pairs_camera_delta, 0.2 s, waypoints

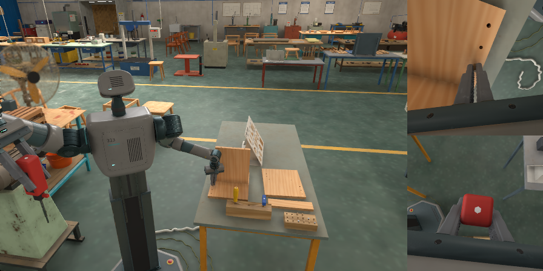R -448 122 758, 50 82 27, -24 43 -87, 42. L 67 340 1994, -4 79 61, -96 13 -23, 6. Base. Camera 1220, -1 -90 -44

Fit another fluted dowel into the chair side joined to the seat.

R: position x=+0 y=-1 z=+0 grip=-10 | L: position x=+0 y=+4 z=+3 grip=-6 | base forward=+0 left=+0 turn_left=+0.0
